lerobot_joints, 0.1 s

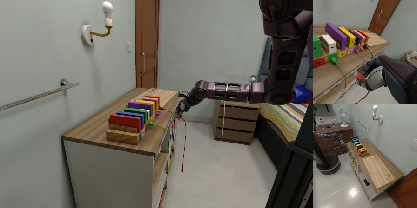R joints -36 8 52 106 3 -57 77, 106 -537 875, 29 -10 -95, -30 -95 0, 11, tips 14 28 105, 20 51 105, 6 51 105, -9 36 47, -18 35 42. Torso joints 822. Base. Camera 508 121 1214, -37 -87 -34, -92 38 3
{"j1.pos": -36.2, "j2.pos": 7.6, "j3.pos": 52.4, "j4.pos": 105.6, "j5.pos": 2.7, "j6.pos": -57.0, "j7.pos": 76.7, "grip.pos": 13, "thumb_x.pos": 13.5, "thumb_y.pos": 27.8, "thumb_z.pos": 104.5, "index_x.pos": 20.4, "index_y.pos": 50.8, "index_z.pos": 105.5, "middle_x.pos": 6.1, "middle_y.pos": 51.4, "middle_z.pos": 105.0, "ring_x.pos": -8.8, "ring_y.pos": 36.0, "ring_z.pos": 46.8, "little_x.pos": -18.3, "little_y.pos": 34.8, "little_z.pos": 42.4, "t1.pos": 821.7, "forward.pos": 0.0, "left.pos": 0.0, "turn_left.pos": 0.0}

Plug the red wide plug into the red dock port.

{"j1.pos": -33.1, "j2.pos": 8.5, "j3.pos": 51.7, "j4.pos": 104.1, "j5.pos": 0.2, "j6.pos": -60.3, "j7.pos": 77.4, "grip.pos": 0, "thumb_x.pos": 16.1, "thumb_y.pos": 48.7, "thumb_z.pos": 96.4, "index_x.pos": 18.3, "index_y.pos": 40.1, "index_z.pos": 101.7, "middle_x.pos": 5.2, "middle_y.pos": 42.1, "middle_z.pos": 101.0, "ring_x.pos": -8.6, "ring_y.pos": 35.8, "ring_z.pos": 46.9, "little_x.pos": -17.9, "little_y.pos": 34.8, "little_z.pos": 42.4, "t1.pos": 821.6, "forward.pos": -0.1, "left.pos": -0.2, "turn_left.pos": 0.0}
